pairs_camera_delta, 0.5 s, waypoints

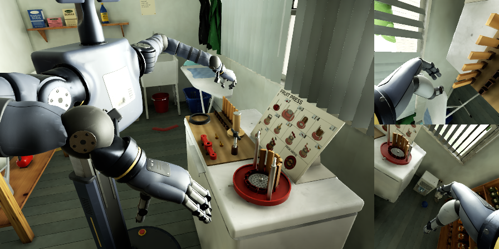R -29 164 426, 4 89 46, 99 -11 12, 96, tips 15 -12 123, 21 106 124, 4 106 125, -13 107 122, -28 104 102. L 247 -236 1407, -1 45 90, -100 -3 0, 24, tips 15 -27 124, 24 -66 125, 6 -66 125, -10 -40 66, -22 -40 59. Base. Camera 667, -5 -89 -46

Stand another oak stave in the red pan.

R: position x=+0 y=+0 z=+0 | L: position x=-6 y=+36 z=+69 rotation rx=+2.0 ry=-8.8 rz=-8.6 grip=+1 thumb thumb_x=+0 thumb_y=+0 thumb_z=+0 index index_x=+0 index_y=+0 index_z=+0 middle middle_x=+0 middle_y=+0 middle_z=+0 ring ring_x=+0 ring_y=+0 ring_z=+0 little little_x=+0 little_y=+0 little_z=+0 | base forward=+0 left=+0 turn_left=+0.0
